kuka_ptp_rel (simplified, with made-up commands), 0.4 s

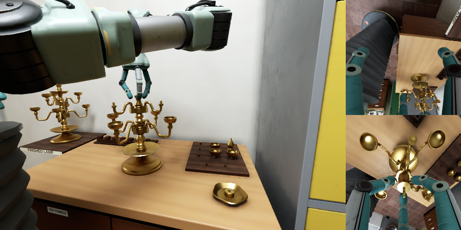R joints 132 74 -110 116 -118 130 -67, 362 -399 1168, -1 0 -100, -45 -89 1, 38, tips 0 -27 146, 23 14 147, -23 13 147. L joints 89 30 -64 106 -117 125 40, 429 73 1153, -14 -28 -95, 99 4 -15, 142, tips 0 82 147, 71 -41 147, -71 -41 147. Torso joints 430. Base. Camera -235 -348 1198, 94 -28 -18, -29 -96 -2

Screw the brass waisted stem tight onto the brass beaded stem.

R: PTP_REL {A1 2.70, A2 -0.07, A3 -3.25, A4 0.29, A5 1.38, A6 -1.99, A7 -46.68}
R: GRIP(32.1)
R: SET_thumb({thumb_x 0.0, thumb_y 2.1, thumb_z 0.0})
R: SET_index({index_x -0.6, index_y -0.5, index_z 0.0})
R: SET_middle({middle_x 2.1, middle_y -1.1, middle_z 0.1})
